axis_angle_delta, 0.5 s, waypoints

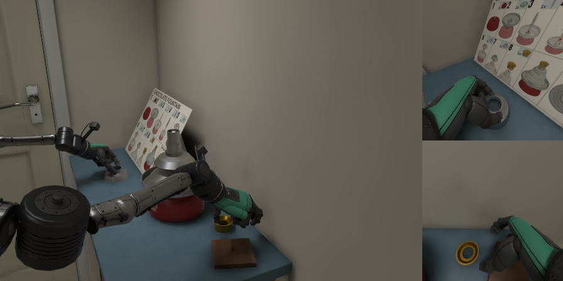R 745 -146 61, 18 35 -92, 89 -46 0, 78, tips 15 0 125, 24 93 125, 6 93 125, -10 40 66, -21 39 59. L 571 392 35, 52 -28 -81, -47 -88 0, 24, tips 15 -19 124, 16 -72 125, 7 -44 71, -10 -40 63, -21 -40 57. Base. Camera 302 -835 567, 45 83 -33, 88 -48 0

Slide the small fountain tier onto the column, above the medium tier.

right position: 0.0 0.0 0.0; gripper: 7.8; thumb: 0.0 0.0 0.0; index: 0.0 0.0 0.0; middle: 0.0 0.0 0.0; ring: 0.0 0.0 0.0; little: 0.1 0.0 0.0
left position: 0.6 -1.9 6.6; rotation: -0.03 0.08 -1.00 3.3; gripper: 0.9; thumb: 0.2 -2.7 -0.7; index: 0.3 2.5 -0.8; middle: 0.0 0.0 -0.6; ring: 0.0 0.0 -0.5; little: 0.0 0.0 -0.3
base: 0.0 0.0 0.0
